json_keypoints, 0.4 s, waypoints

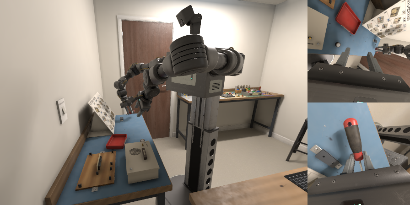R 278 -534 70, -25 27 -93, -72 59 37, 25. L 419 -75 251, 6 -66 -75, -15 -75 65, 52. Base. Camera 762 637 518, -52 -81 -27, -84 54 0
{"right": {"points": [307.8, -566.4, 181.8, 294.0, -547.4, 61.9, 261.5, -520.6, 78.5]}, "left": {"points": [411.9, 4.8, 340.6, 413.5, -101.4, 274.3, 424.5, -47.9, 227.8]}, "base": [0.0, 0.0, 0.000]}

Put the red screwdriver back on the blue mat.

{"right": {"points": [275.5, -627.5, 166.7, 251.6, -622.0, 48.8, 250.8, -602.2, 51.6]}, "left": {"points": [411.0, 3.6, 340.8, 412.6, -102.6, 274.4, 423.7, -49.1, 227.9]}, "base": [0.0, 0.0, -0.001]}
